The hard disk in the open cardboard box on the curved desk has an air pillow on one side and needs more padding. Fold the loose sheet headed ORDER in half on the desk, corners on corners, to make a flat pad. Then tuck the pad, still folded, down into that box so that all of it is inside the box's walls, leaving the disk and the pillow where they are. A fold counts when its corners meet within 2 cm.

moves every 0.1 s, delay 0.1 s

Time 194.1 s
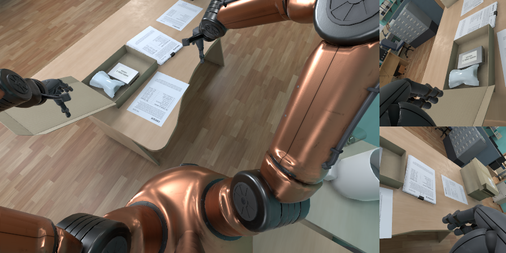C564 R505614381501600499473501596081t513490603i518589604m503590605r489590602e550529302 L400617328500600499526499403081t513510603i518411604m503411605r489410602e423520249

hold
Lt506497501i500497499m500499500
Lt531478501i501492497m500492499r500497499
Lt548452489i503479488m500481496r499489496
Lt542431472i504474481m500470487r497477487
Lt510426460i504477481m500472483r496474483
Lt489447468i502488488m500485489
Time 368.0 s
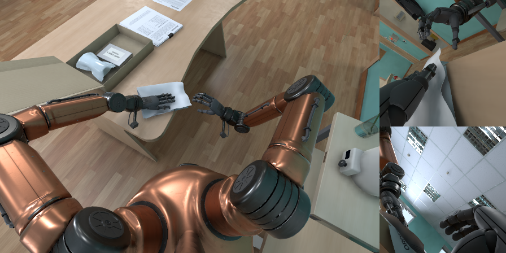C564 R505661353411531534472405511066t512500604i517579606m504579605r490579602e581603323 L462670351516598511416520450025t546413562i522380581m504371585r485378581e389592285

R509507498502500505500 L498480499498499502500
R511508497503500507500 L500471498498496502500
R510507497503500506500 L504468496499491501500m500498499
R506505498 L508474494500486500500m500490491
R502502499500500501500 L510481493500481500500m500490490e553423513
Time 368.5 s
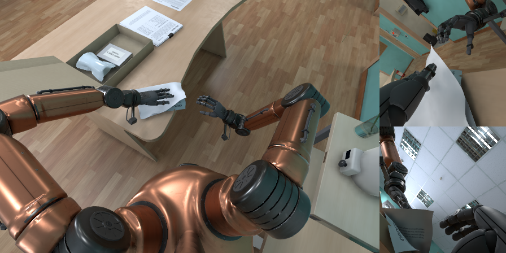C564 R509664352409522535480402508066t512500604i517579606m504579605r490579602e581610321 L462659350514598510419517444019t546413562i522380581m504382596r485378581e392576285

L511488494500477499500e567432515
L510495496501475499500m500496496
L511501497501475500500
L511505497501476501500
L512514498500478501500
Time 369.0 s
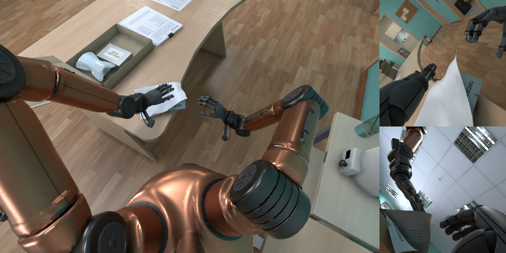C564 R509665352409521535481402508066t512500604i517579606m504579605r490579602e581611321 L467654348510598516450519416025t546413562i522380581m504371585r485378581e423547292

L511523499500481500500
L508527499500488500500
R499499500 L503526499
R486499505 L501524500
R469500512e485508508 L500522500
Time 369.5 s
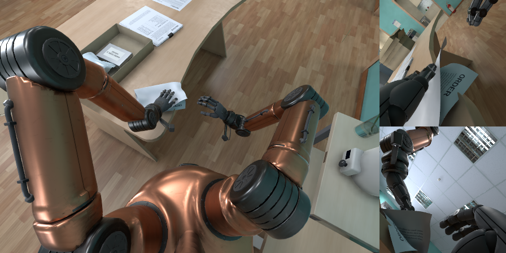C564 R509665352409521535481402508066t512500604i517579606m504579605r490579602e581611321 L471665347505598519475519405025t546413562i522380581m504371585r485378581e438552301

R461500516e480510510 L500515500500500500500
R463497516e480507510
R476488510500500500500 Lm500503503r500501501
R491476504 Lm500504504r500501502
R499469500 Li500501502m500504505
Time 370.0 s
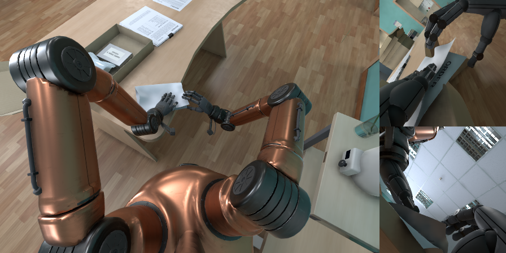C564 R492663359409521535481402508066t512500604i517579606m504579605r490579602e573613325 L472671348505598520475521405026t546413562i523379580m504369583r485377580e438558305

R499467499 Lm500504505r500502502
R497477498 L497502500498505501500m500505506r500501501
R496491496 L492502502498511501500i500502502r500501501
R496499494 L489502503498514500500m500506506r500502502
R495500494 L488502503497515500500i500502502m500506507
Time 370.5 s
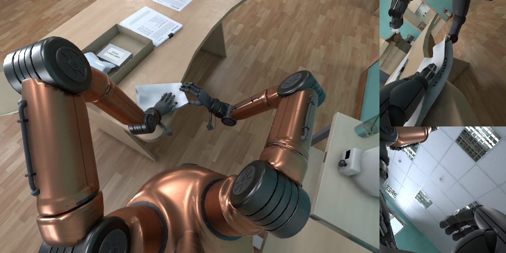C564 R491650358409521535480402508066t512500604i517579606m504579605r490579602e576602326 L470671348506598520468521408026t546413562i522379581m503369583r485378581e435559304

R494500494 L488502503497515501500
R494500495 L489503503497515501500
R494500495 L489503505497515501500m501506507
R494500495 L489503505497515501500m501507507
R494500495 L490503505497515501500m501507508
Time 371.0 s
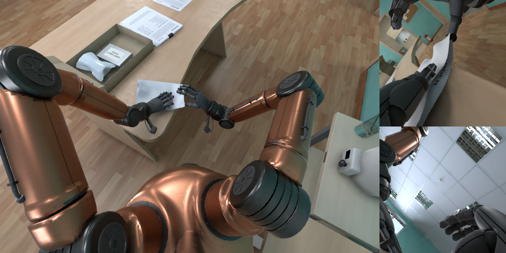C564 R488650356409521535481402508066t512500604i517579606m504579605r490579602e575603327 L465670350511598517446520418026t546413562i522379581m503370584r485378582e420562300

R493500496 L491504505497515501500r500501501
R493500497 L492505504497515502500m501508508
R494500497 L493506504497513503500e443567471
R494500497 L489504507498511503500m502509509e450579466
R493500497 L486503509498512503500i501502503e473571476
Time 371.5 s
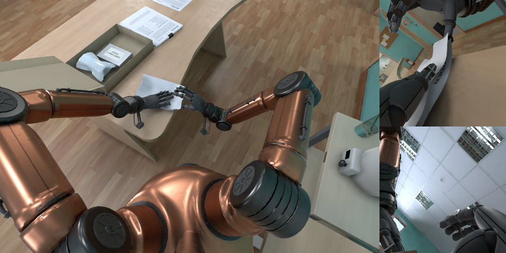C564 R485650353409521535480402508066t512500604i517579606m504579605r490579602e574604327 L462670354515598513425520437026t546413562i522379581m502369583r485378581e395581290

R495502497 L488503508497512502500m501510510e492548489
R502510497 L493503504497507502500e499523496
R511517497 L496504500498502502500i499501501m500510510e501504501
R520515498 Li499500500m500510510r498501501
R527511501
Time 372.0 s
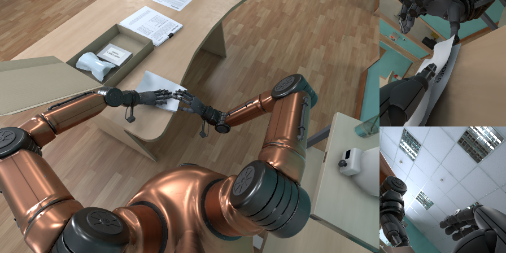C564 R485654351409521535481402508066t512500604i517579606m504579605r490579602e573607327 L458670357516598511416520449025t546413562i523380582m504370584r486379582e388603282

R529505509 Li499501501m500510511
R526502513 Li499501500
R514500509 Lm500511511r498501501
Li499501500r498500501
hold
